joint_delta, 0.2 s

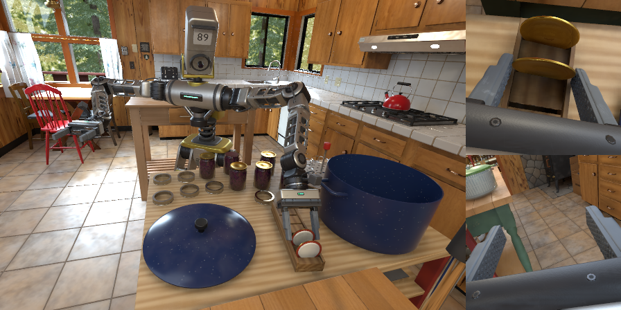R joints 99 75 -122 122 -38 -36 -56, 535 -258 179, 96 29 -4, 29 -96 0, 88. L joints -57 119 18 75 -109 18 62, 560 580 52, 64 29 -71, 42 -91 0, 64. Torso joints 397. Base. Camera 1068 542 482, -87 -29 -41, -34 94 5

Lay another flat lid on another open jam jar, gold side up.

R500501500501499500500500 L541497485512537518457494 B500500500
